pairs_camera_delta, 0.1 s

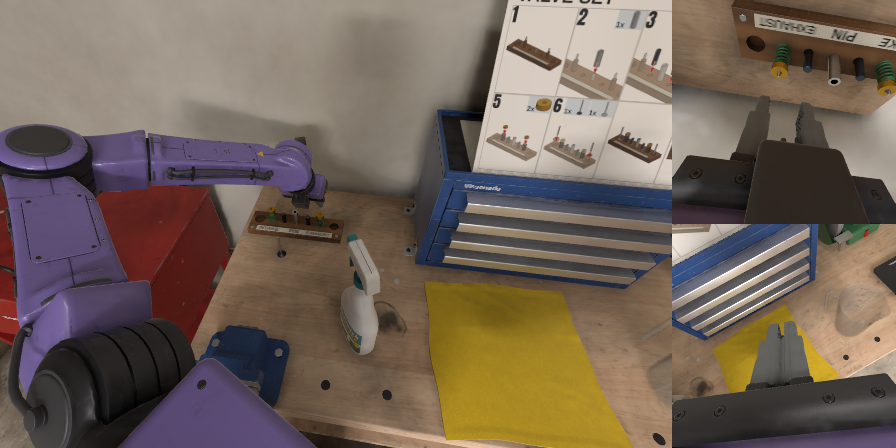R 422 88 290, 38 -7 92, 87 37 -33, 4. L -58 -60 782, 14 23 96, -98 -14 17, 30. Base. Head 35 48. Camera 1546, 0 -67 -74

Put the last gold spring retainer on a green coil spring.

R: position x=+0 y=+0 z=+0 grip=-1 | L: position x=-19 y=+11 z=-10 rotation rx=-6.5 ry=-6.0 rz=-7.4 grip=-3 | base forward=+0 left=+0 turn_left=+0.0 | head pan=-0.1 tilt=+0.0
